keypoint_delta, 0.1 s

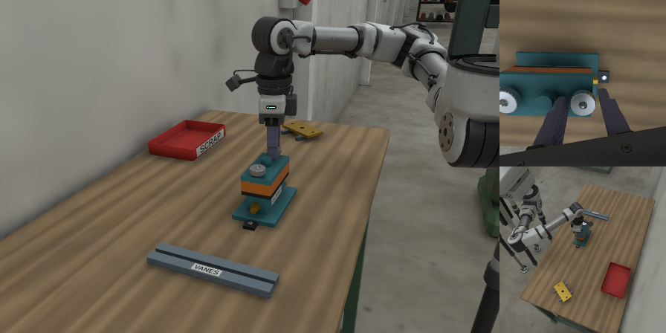R 43 327 761, 0 100 0, 14 0 99, 39. Base. Camera 1316, -1 43 90, 100 2 0

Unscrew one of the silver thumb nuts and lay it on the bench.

R500500500472500512528500488 B500500500
